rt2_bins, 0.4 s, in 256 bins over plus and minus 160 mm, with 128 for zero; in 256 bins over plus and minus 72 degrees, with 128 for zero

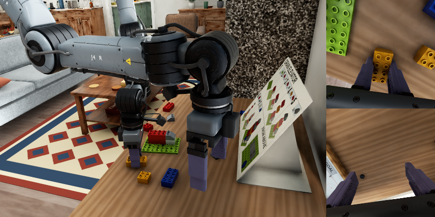R 601 -240 958, 0 0 -100, 0 100 0, 94. L 292 -72 768, 0 0 -100, 47 -88 0, 30. Base. Camera 743 -628 1266, -48 78 -41, 86 50 -5

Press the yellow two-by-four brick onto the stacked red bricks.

0 128 128 128 128 128 128 0 127 158 163 128 128 124 255 128 128 128
